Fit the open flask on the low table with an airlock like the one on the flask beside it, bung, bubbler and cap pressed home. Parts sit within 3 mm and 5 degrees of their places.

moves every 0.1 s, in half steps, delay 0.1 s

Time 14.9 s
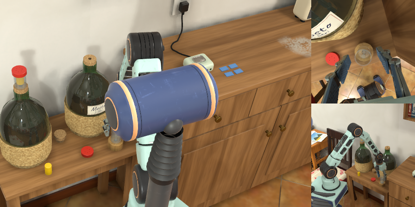C543 R504851586493599515590500543068e518709526

hold
hold
R500500500500500500460
R500500500500500500460
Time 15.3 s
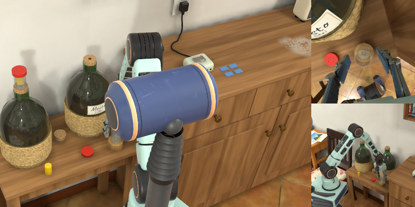C543 R504853586493599515590500543068e518710527

R500500500500500500460
R499500502500500500465
hold
R500500500
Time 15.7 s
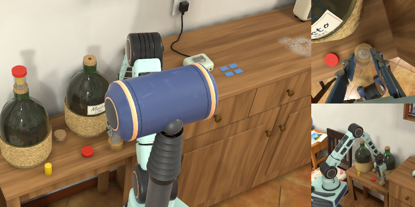C543 R504853586493599515590500543039e518710527

hold
hold
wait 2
R500474500
R500446500
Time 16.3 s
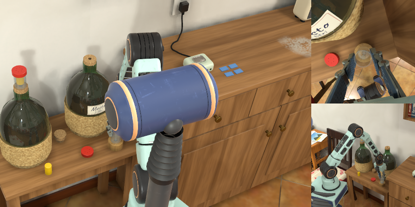C543 R504853586493599515590500543038e518710527

R496422503
R491406509
R484398514498498499500
R477396519
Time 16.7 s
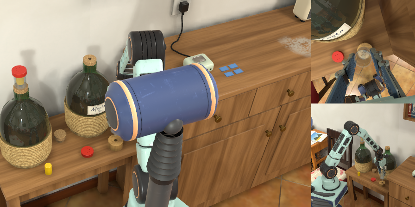C543 R503837587493598516590500543038e518702518

R472398524499498502500
R474398525499498502500
R474396525500496500500
R472396524
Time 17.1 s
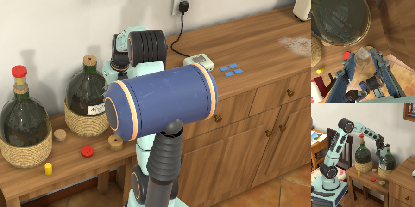C543 R498814592492599515590500545038e518696509

R473398522
R475396523500498500500
R475398523
R471398526500498500500
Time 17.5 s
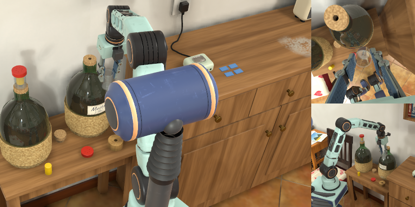C543 R492790597492599515589500546038e518693505

R466404532
R458412537499498502500
R451434547
R448462552500498500500
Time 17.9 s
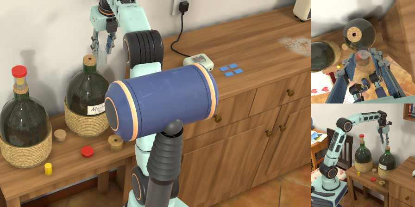C543 R485768604492599515588500547038e515696509

R454490546
R466504534
R483506520
hold
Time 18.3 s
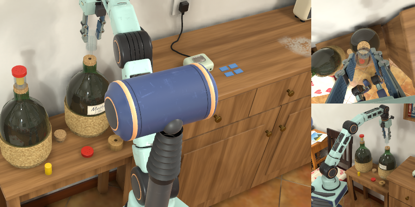C543 R475764613492599514588500548038e509706520

hold
hold
R502516501
R502530501
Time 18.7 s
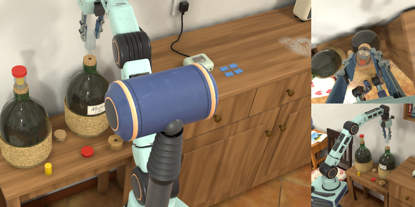C543 R475764614492599515588500548038e509707521

R500528500
R500518500
R500522500
R500528500
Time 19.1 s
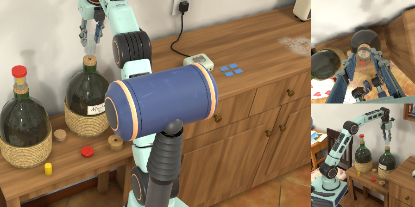C543 R475770614492599515588500548038e509706520

R500530500
R500526500
R499526502
R500526500
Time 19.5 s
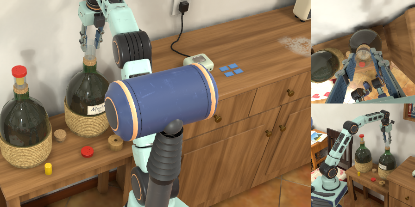C543 R475776614492599515588500548038e509706520

R499530502
R499536502
R499536502
hold
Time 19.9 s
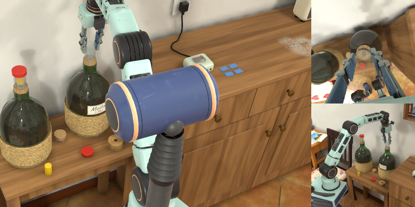C543 R475777614491598516588500548038e509706520

hold
hold
R499520502
R500510500
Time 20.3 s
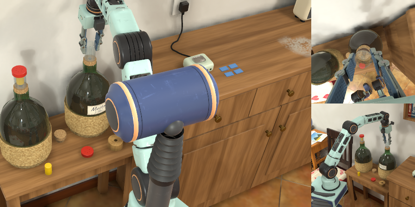C543 R475777614491598516588500548038e509706520

R500502500
R500498500
hold
hold
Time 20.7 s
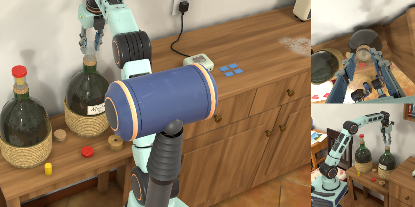C543 R475777614492599515588500548038e509706520

R500498500500500500520
hold
hold
hold
hold
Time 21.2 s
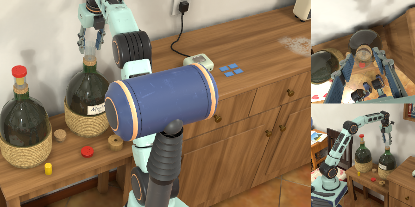C543 R475777614492599515588500548057e509706520

hold
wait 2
R509508478500498500500
R518518451
R517530428500496500500
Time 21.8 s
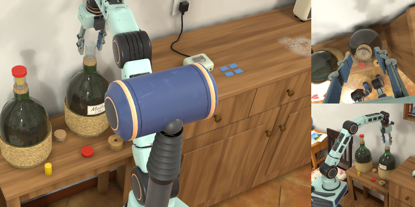C543 R476778612492599515588500548058e510704518

R506546413500492500486
R490556410500492500500
R480558411498492499500
R470564415498492499500
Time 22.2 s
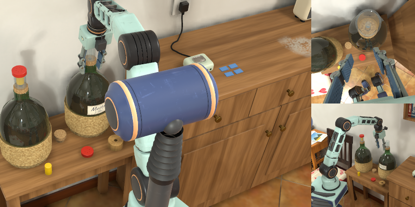C543 R477787595491598515585500552048e513694505

R464564421498492499500
R462570426498492499500
R460574430500492500500
R460578434500490500500
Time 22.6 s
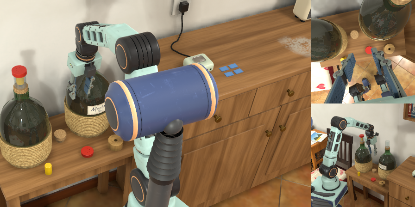C543 R469802577490599514582500558044e512691498

R461580440498492499500
R462584442498492499500
R462586442500492500500
R461584444499492502500
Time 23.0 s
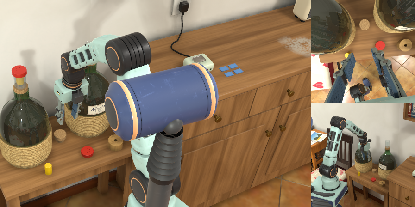C543 R459820563490599513578499563044e506694499

R459586448499492502500
R461584453500492500500
R464580457500492500500
R471564465
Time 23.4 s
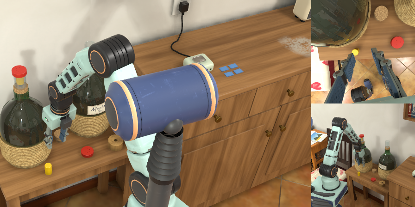C543 R450839552489599512574500567044e495700503

R479546476
R488522489502498501500
hold
hold
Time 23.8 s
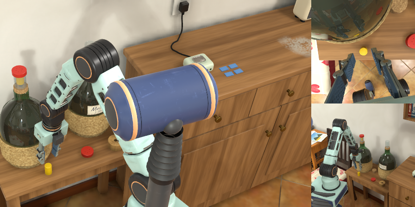C543 R445850546489599513572499569044e487706505

hold
R499520502499500502500
R499540502
R498546504
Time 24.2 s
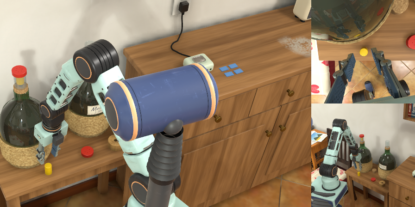C543 R445851546488598513572500570044e486707506

R496542503
R499534502
R499524502
R499512502
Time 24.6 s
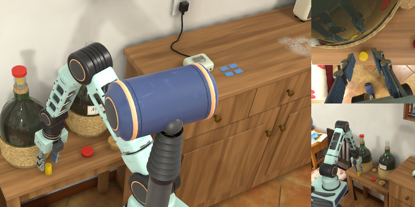C543 R445861547488599512572500570044e482713510

hold
hold
R501500498500502500475
hold
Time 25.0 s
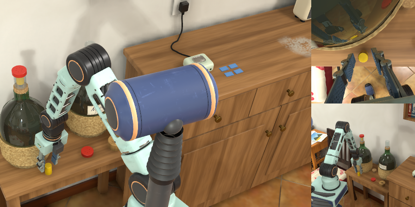C543 R445862547488598512572500570044e482714511

R500500500
hold
hold
hold
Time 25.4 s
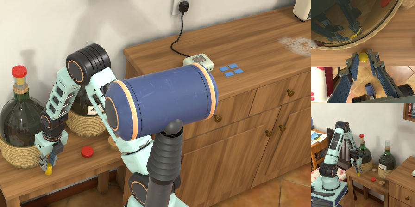C543 R445862547488598512572500569024e481714511

R500500500500498500493
hold
hold
R500500500498502499504
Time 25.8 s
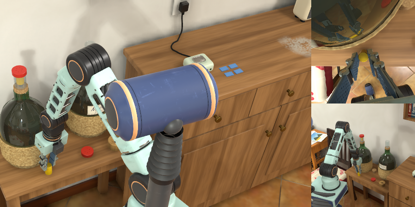C543 R445862547488598512572500570024e482714511

hold
R500500500500500500500
hold
hold
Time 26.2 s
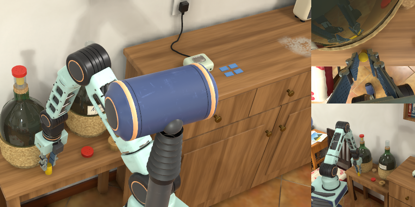C543 R445862547488599512572500569024e482714511

R501476503
R506450505
R519430516500504500500
R528416528500508500500
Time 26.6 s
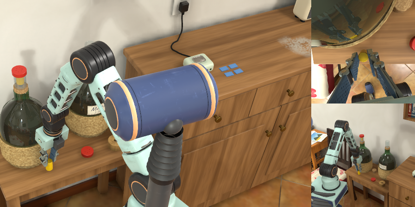C543 R446855548488598512572500569024e484711509

R533410537498508499500
R534414540498508499500
R533414544500508500500
R533414546500508500500
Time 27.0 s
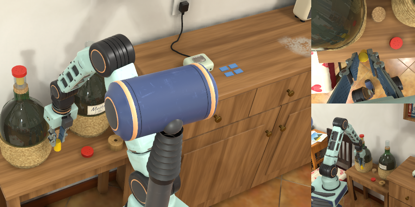C543 R453835556488599513577501564024e497700504

R530414547500510500500
R526414545499510497500
R524412546501508498500
R521412547500508500500
